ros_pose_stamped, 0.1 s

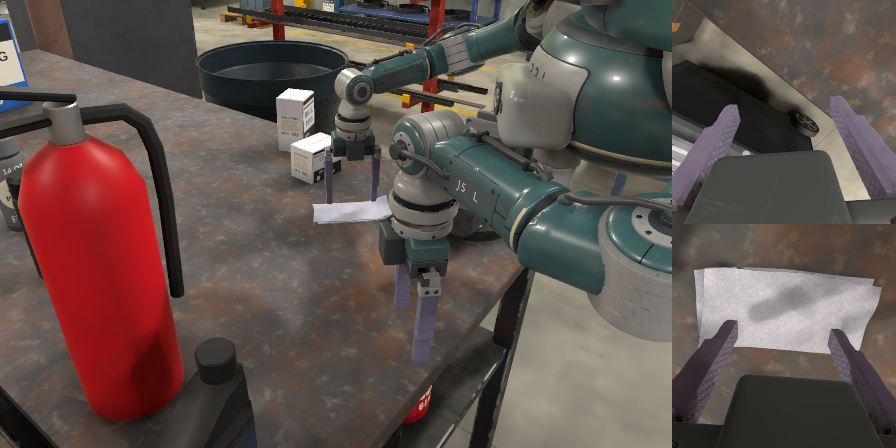R 310 -360 913, 0 0 -100, 100 0 0, 80. L 317 135 1011, 0 0 -100, 0 -100 0, 80. Camera 467 591 1440, -11 -84 -53, -99 13 1
right_pose: {position: {x: 0.3098, y: -0.3599, z: 0.9127}, orientation: {x: 0.707, y: 0.707, z: -0.001, w: 0.001}}
right_gripper: {position: 0.0799}
left_pose: {position: {x: 0.3170, y: 0.1345, z: 1.0110}, orientation: {x: 1.000, y: 0.000, z: 0.000, w: 0.000}}
left_gripper: {position: 0.0800}

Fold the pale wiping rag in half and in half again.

right_pose: {position: {x: 0.3107, y: -0.3593, z: 0.9087}, orientation: {x: 0.707, y: 0.708, z: -0.001, w: 0.000}}
